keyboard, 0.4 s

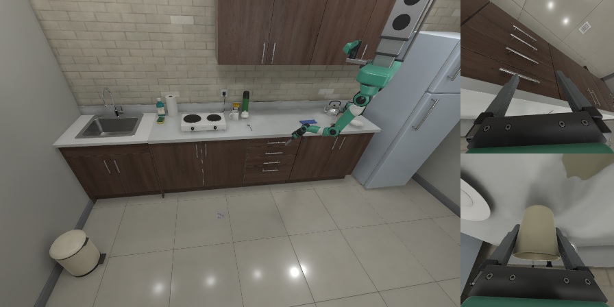R 1322 1015 2071, 15 81 57, -96 0 26, 69. L 607 1071 1579, -36 88 32, -66 0 -75, 80. Base. Camera 1983, 2 61 79, 100 -4 0

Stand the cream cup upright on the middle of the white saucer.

R> d83 f1 s28 e10 x5
